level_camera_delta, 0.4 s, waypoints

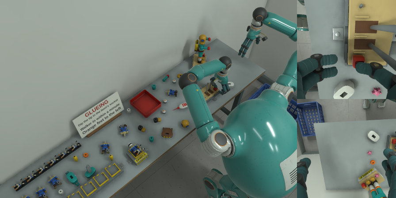R 550 1235 1295, 1 100 -1, -76 0 -65, 126, tips 0 -75 146, 12 74 147, -12 74 147. L 379 1434 1147, 0 100 0, -63 0 78, 28, tips 0 23 129, 12 -22 131, -12 -22 131. Base. Camera 1475, -3 80 60, 100 3 0

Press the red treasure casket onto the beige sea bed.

Ri500500500m500500500 L500517499500500500501t500501501i500500500m500500500 B500500500
